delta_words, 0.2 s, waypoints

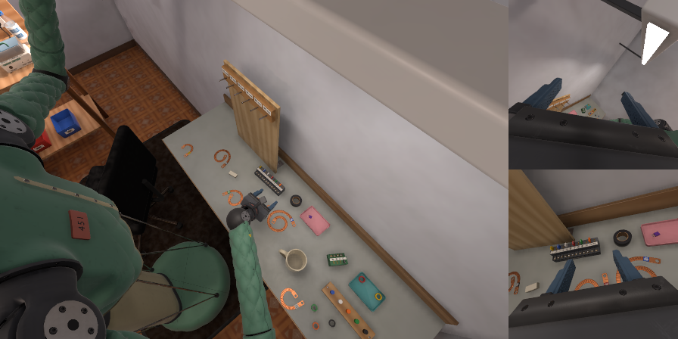R 0 949 364, 51 59 63, 73 8 -68, 70. L -369 212 683, 94 7 -34, -30 -32 -90, 110. Camera 1066, -5 88 47, 100 6 0

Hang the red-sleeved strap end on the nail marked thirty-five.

R left 17 down 27 near 14 tipnear 7 tipleft 1 L right 0
